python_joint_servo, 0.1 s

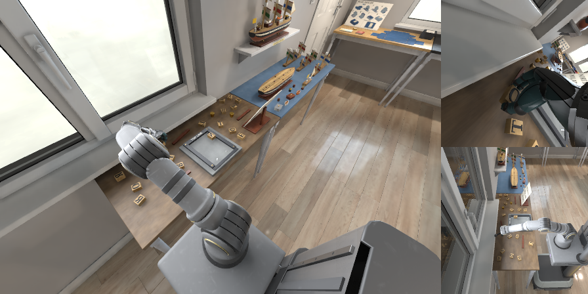R joints -14 52 -24 74 -23 49 90, 596 -115 64, 0 0 -100, 23 -97 0, 34, tips 13 16 104, 17 62 105, 3 62 105. Torso joints 489. Base. Head -48 50. Camera -8 101 698, 43 -49 -76, -75 -67 0
arm.servo_j([-0.238, 0.912, -0.423, 1.287, -0.394, 0.860, 1.574])
arm.gripper.move(0.034)
arm.move_thumb(0.013, 0.016, 0.104)
arm.move_index(0.017, 0.062, 0.105)
arm.move_middle(0.003, 0.062, 0.105)
torso.move(0.489)
base.move(0.000, 0.000, 0.000)
head.move(-0.843, 0.865)

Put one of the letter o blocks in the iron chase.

arm.servo_j([-0.104, 0.666, -0.398, 1.659, -0.515, 0.440, 1.237])
arm.gripper.move(0.019)
arm.move_thumb(0.014, 0.029, 0.102)
arm.move_index(0.017, 0.054, 0.104)
arm.move_middle(0.003, 0.058, 0.104)
head.move(-0.842, 0.864)
